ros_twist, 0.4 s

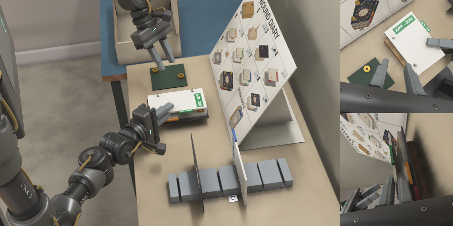R 486 72 58, 82 56 -11, -3 -16 -99, 9. L 517 194 127, 24 -40 -88, -86 -51 0, 32. Base. Camera 279 -1019 1100, 14 71 -69, 96 -27 -9

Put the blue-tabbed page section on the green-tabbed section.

right_twist: {linear: {x: -0.016, y: -0.081, z: 0.004}, angular: {x: -0.01, y: -0.01, z: 0.02}}
right_gripper: {position: 0.009}
left_twist: {linear: {x: 0.000, y: 0.000, z: 0.000}, angular: {x: 0.00, y: 0.00, z: 0.00}}
left_gripper: {position: 0.032}
cmd_vel: {linear: {x: 0.000, y: 0.000}, angular: {z: 0.000}}
